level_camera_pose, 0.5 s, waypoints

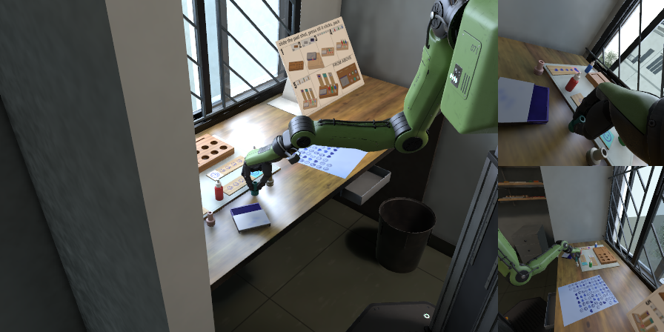R 4 770 1026, -11 99 1, -96 -11 24, 4, tips 15 35 124, 25 55 126, 6 55 125, -10 43 56. Base. Camera 1552, -1 57 82, 100 2 0
R501692507489599501404489524004t500500500i500500500m500500500r500500500 B500500500

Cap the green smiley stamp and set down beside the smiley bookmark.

R501694507489599501403489524000t502515495i497492497m500493497
